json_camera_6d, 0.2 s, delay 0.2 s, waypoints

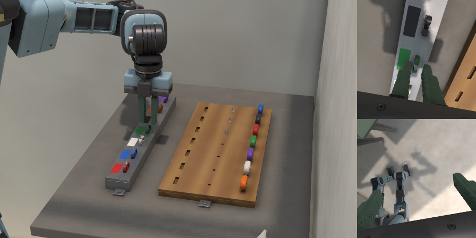R -597 -15 898, -1 90 44, -72 30 -63, 110. L -75 -2 1493, -1 90 44, 98 10 -17, 18. Base. Camera 720, 1 -90 -44
{"right": {"position": [-0.597, -0.015, 0.898], "rotation": [0.697, 0.322, -0.640, -0.717, 0.298, -0.630], "gripper": 0.110}, "left": {"position": [-0.075, -0.002, 1.493], "rotation": [0.201, -0.428, 0.881, 0.980, 0.101, -0.174], "gripper": 0.018}, "base": [0.000, 0.000, 0.000]}

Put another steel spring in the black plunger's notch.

{"right": {"position": [-0.597, -0.015, 0.898], "rotation": [0.697, 0.322, -0.640, -0.717, 0.298, -0.630], "gripper": 0.110}, "left": {"position": [0.001, -0.012, 1.497], "rotation": [0.211, -0.428, 0.879, 0.977, 0.104, -0.184], "gripper": 0.018}, "base": [0.000, 0.000, 0.000]}
